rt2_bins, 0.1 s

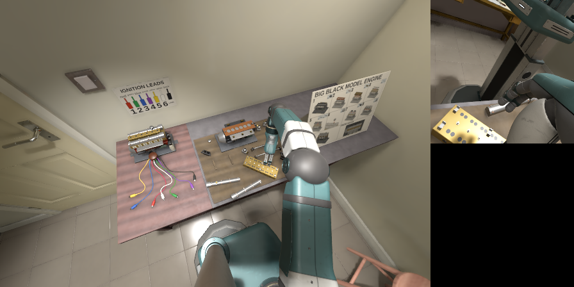R 337 451 1014, 15 -14 -98, -70 -71 0, 79, tips 15 0 124, 24 93 125, 7 93 125. Base. Head 71 60. Camera -39 236 1709, 17 47 -87, 94 -33 0

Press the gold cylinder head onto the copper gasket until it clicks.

0 128 128 128 128 128 128 45 128 128 128 128 128 128 128 128 128 118 128 128 128 128
